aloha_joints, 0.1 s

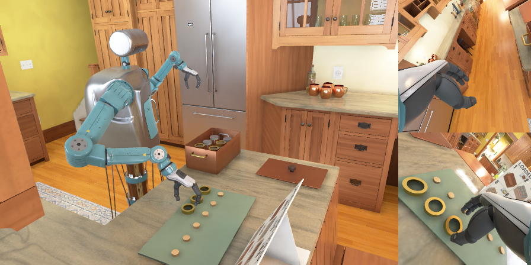R joints -41 58 19 124 28 -54 49, 316 -450 62, 0 1 -100, 95 -32 0, 64, tips 15 7 124, 24 86 125, 7 86 125. L joints -8 61 50 128 69 -102 20, 326 474 323, 0 0 -100, -99 -15 0, 44, tips 15 -18 124, 24 -76 125, 6 -76 126. Torso joints 456. Base. Camera 408 -1462 735, -3 93 -36, 100 1 -5
[-0.141, 1.063, 0.874, 2.233, 1.204, -1.787, 0.350, 0.45, 0.015, -0.018, 0.124, 0.024, -0.076, 0.125, 0.006, -0.076, 0.126, -0.723, 1.006, 0.338, 2.167, 0.481, -0.939, 0.857, 0.67, 0.015, 0.007, 0.124, 0.024, 0.086, 0.125, 0.007, 0.086, 0.125, 0.456, 0.000, 0.000, 0.000]

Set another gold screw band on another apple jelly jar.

[-0.142, 1.063, 0.874, 2.233, 1.205, -1.787, 0.350, 0.46, 0.015, -0.017, 0.124, 0.024, -0.076, 0.125, 0.006, -0.076, 0.125, -0.670, 0.979, 0.253, 2.117, 0.420, -0.907, 0.859, 0.67, 0.015, 0.007, 0.124, 0.024, 0.087, 0.125, 0.006, 0.087, 0.125, 0.456, 0.000, 0.000, 0.000]
